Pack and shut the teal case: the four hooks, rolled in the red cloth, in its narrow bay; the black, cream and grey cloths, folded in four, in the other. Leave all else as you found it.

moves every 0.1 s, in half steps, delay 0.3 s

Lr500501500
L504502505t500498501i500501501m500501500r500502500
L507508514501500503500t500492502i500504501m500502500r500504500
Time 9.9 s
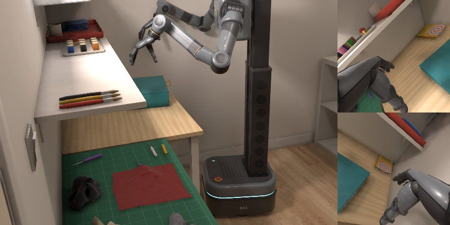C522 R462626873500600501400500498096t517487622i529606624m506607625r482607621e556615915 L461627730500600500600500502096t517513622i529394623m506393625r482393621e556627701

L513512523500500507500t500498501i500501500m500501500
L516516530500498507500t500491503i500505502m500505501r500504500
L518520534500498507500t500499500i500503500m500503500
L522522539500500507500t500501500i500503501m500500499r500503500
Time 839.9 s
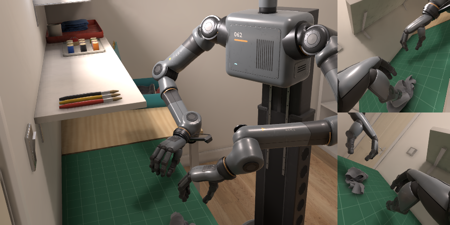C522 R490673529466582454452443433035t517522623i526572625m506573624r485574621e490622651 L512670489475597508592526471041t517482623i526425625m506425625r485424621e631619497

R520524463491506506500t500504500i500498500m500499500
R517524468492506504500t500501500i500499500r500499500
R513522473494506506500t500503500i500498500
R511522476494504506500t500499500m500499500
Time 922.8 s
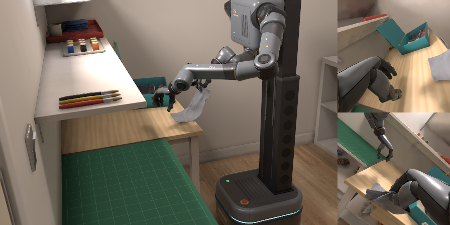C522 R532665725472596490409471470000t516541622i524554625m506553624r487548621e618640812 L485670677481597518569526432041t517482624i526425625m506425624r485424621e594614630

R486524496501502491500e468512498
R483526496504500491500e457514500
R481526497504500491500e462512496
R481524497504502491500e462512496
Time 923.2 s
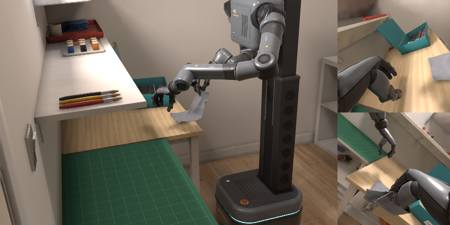C522 R530670725478597492408477470000t516541622i524554625m506553624r487548621e612642811 L485670677481597518569526432041t517482624i526425625m506425624r485424621e594614630

R481524497504502491500e455510499
R479522496504500491500e462508492
R478520493502502489500e471508483
R477518492503502488500e461508483
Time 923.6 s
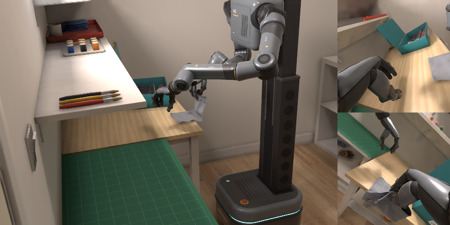C522 R526675724485599495406485470000t516541622i524554625m506554624r487548621e604645810 L485671677481597518569526432041t517482624i526425625m506425624r485424621e594614630

R473518494503502488500e446508490
R470518494503502488500m500492496e438506495
R468518493504502486500e438502492
R470516492504502486500e448500484
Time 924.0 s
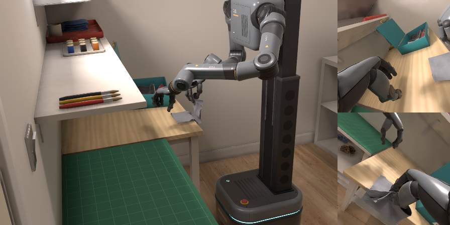C522 R521680722494600498405493471000t516541622i524554625m506554624r487548621e595647808 L485670677481597518569526432041t517482624i526425625m506425624r485424621e594614630

R470516492503502488500t504521491e452498485
R471514493502502489500e449496490
R473514494504502491500i499483493e457496488
R474514495504500491500e464496486
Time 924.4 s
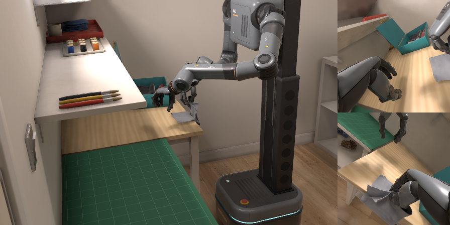C522 R515684720504600501404504472000t516541622i524554625m506554624r487548621e582648806 L485670677481597518569526432041t517482624i526425625m506425624r485424621e594614630

R476514493503500488500e463494487
R476512493503500488500e462494489
R476512493502500489500e462492489
R477514494502500489500e463490490
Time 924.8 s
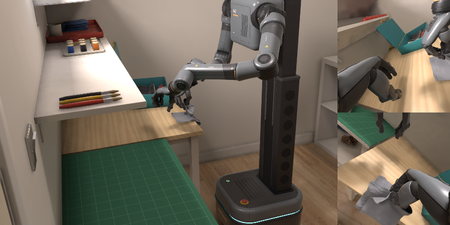C522 R509688719512599504405513473000t516541622i524554625m506553624r487548621e573647803 L485670677481597518569526432041t517482624i526425625m506425624r485424621e594614630

R477512494502500489500e463490490
R477512494504500491500e463490490
R476510496504502491500e466488489
R479510496501502491500e475490488
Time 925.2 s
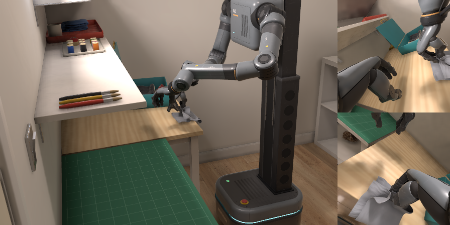C522 R504691717521598506406522473000t516541622i524554625m506553624r487548621e564645800 L485670677481597518569526432041t517482624i526425625m506425624r485424621e594614630

R482510495501500491500
R485508497502500494500
R488506497502500494500e477490494
R489504498501500496500e473486501
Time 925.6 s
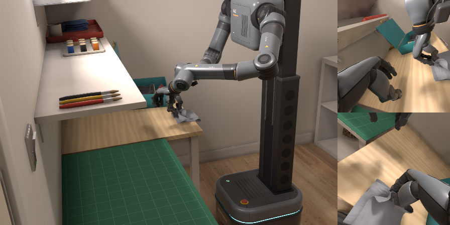C522 R500693716528596508408529474000t516541622i524554625m506553624r487548621e557643797 L485670677481597518569526432041t517482624i526425625m506425624r485424621e594614630

R491504499502500497500e477488502
R496502499
hold
hold
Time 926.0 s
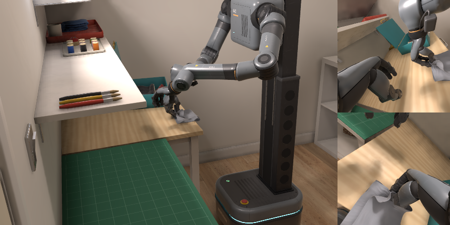C522 R497694715532594509409534474000t516541622i524554625m506553624r487548621e552641796 L485670677481597518569526432041t517482624i526425625m506425624r485424621e594614630

hold
hold
R497502501499504497500
R496502499501508496500
R497502498502510494500
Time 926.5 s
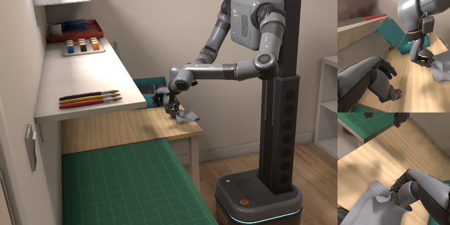C522 R497694715533594510409534475000t516541622i524554625m506553624r487548621e551640796 L485670677481597518569526432041t517482624i526425625m506425624r485424621e594614630

R498502499503510492500e487492494
R497504501502510494500e481490499
R496502502501508496500
Rt503515494i499488495m500495498r500503500
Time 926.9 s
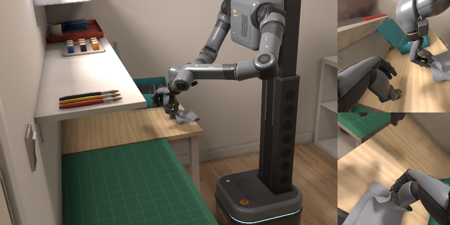C522 R497695715536593508409537479000t516541622i524554625m506553624r487548621e550640794 L485670677481597518569526432041t517482624i526425625m506425624r485424621e594614630

Rt502504499i500497498m500501499r499507500
Rt501496501i500504499m500504500r499509500
Rt501494501i500504499m500504500r499507500
Rt500494501i500503499m500504500r500505500
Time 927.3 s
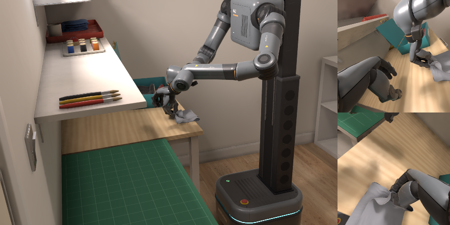C522 R496696715540591507410541485000t516541622i524554625m506554624r487548621e548638794 L485671677481597518569526432041t517482624i526425625m506425624r485424621e594614630

Rt500495501i500504500m500503500r500504500
R503498499t500496500m500503500r500504500
R506498499t500497500i500503500m500503500r500504500
R506498502t500496500i500504500m500504500r500505500
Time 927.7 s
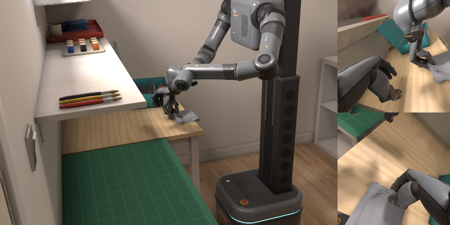C522 R496695715540591507410541484005t517536623i524558624m506558624r487557621e548638794 L485670677481597518569526432041t517482624i526425625m506425624r485424621e594614630

R506498502r500503500
R506498502t500495500i500505500m500505500r500505500e496498507
R504498501
R502498501t500497500
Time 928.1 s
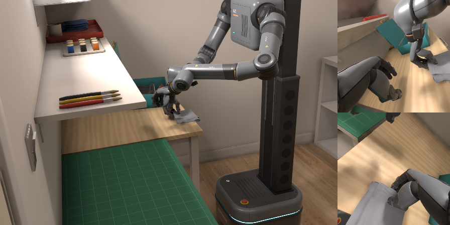C522 R497695715540591507410541484013t517532623i525562624m506562624r486562621e548639794 L485670677481597518569526432041t517482624i526425625m506425624r485424621e594614630

hold
hold
R496498499t500499500i500501500m500501500r500501500
R489496498t500498500i500502500m500502500r500502500
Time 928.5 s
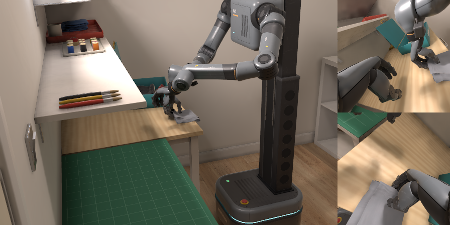C522 R498695715540591507410541484023t517527623i525566624m506567624r486567621e548638795 L485670677481597518569526432041t517482624i526425625m506425624r485424621e594614630

R488494497
R485492497t500498500m500502500
R485488497i500501500r500501500
R488488497t500498500i500502500m500501500r500501500
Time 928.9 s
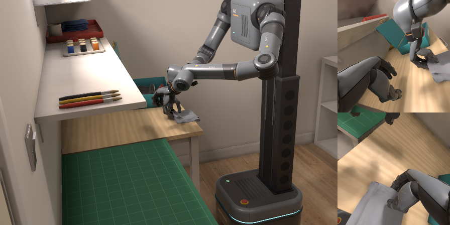C522 R497694715540591507410541484026t517526623i525568624m506568624r486568621e547638794 L485670677481597518569526432041t517482624i526425625m506425624r485424621e594614630

R491488499
R494486498t500498500i500502500m500502500r500502500
R498482499499500504500
R503476499499498509500t500497500i500502500m500503500r500503500
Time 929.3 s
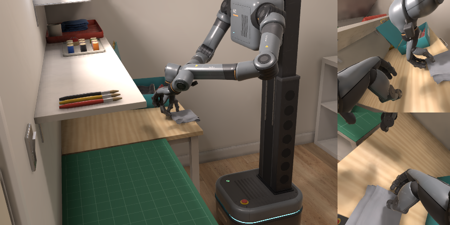C522 R494692714540591507410541484029t517524623i526570624m506570624r485570621e545637793 L485670677481597518569526432041t517482624i526425625m506425624r485424621e594614630

R508472503498496513500t500498500
R512470503495496518500t500497500i500503500m500502500r500502500
R515470503494494523500
R517472504495494526500t500497500i500502500m500502500r500502500
